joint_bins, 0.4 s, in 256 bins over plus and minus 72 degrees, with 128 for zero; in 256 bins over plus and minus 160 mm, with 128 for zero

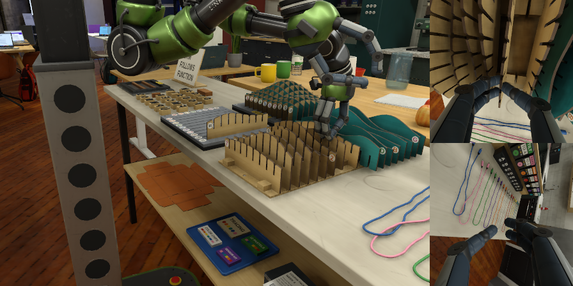R joints 47 -17 142 0 -111 -1, 336 -490 286, 57 -58 -59, 41 -42 81, 12, tips 0 -15 145, 12 14 147, -12 14 147. L joints -55 41 40 -28 -66 -109, 465 -278 93, -16 -6 -98, 98 13 -17, 0, tips 0 7 144, 12 -8 146, -12 -8 146. Torso joints 816. Base. Camera -100 -905 381, 35 86 -36, 92 -38 -1

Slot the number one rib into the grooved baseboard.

128 128 128 128 128 128 25 128 128 128 128 128 128 128 128 128 128 124 155 131 107 118 0 128 128 128 128 128 128 128 128 128 128 128 128 128
